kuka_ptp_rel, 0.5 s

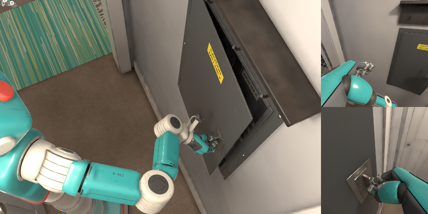R joints 17 76 -41 97 -161 85 6, 286 -464 1292, 64 -47 -60, -68 -72 -16, 0, tips 11 29 81, 14 38 84, 3 39 83, -8 29 80, -18 31 72. L joints 76 56 -24 113 103 -82 72, 293 103 1603, -12 -80 -59, -99 12 3, 63, tips 10 8 81, 14 -69 82, 3 -70 83, -8 -70 80, -19 -69 68. Torso joints 763. Camera -50 -417 2363, 33 12 -94, 36 -93 1

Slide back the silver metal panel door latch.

R: PTP_REL {A1 -6.00, A2 5.28, A3 -0.70, A4 13.88, A5 4.19, A6 8.25, A7 14.09}
R: SET_thumb({thumb_x -6.2, thumb_y -22.5, thumb_z 30.3})
R: SET_index({index_x 1.6, index_y 21.9, index_z 20.4})
R: SET_middle({middle_x -0.4, middle_y 12.8, middle_z 8.7})
L: PTP_REL {A1 0.44, A2 -0.45, A3 -0.40, A4 0.40, A5 -0.40, A6 0.02, A7 0.73}
